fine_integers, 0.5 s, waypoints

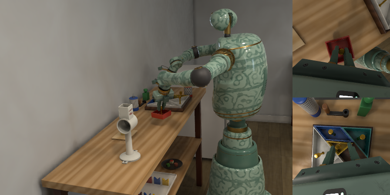R 499 -64 96, 42 12 -90, 28 -96 0, 40. L 394 314 107, 29 -30 -91, -71 -70 1, 17. Base. Camera -183 1963 709, 36 -89 -29, -93 -35 -7
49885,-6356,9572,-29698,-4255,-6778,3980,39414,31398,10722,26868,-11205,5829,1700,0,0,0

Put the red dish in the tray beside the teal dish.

48866,-17319,14071,-29985,-3403,-6745,3980,42044,13760,15220,25394,-13724,5487,0,-1,11,2
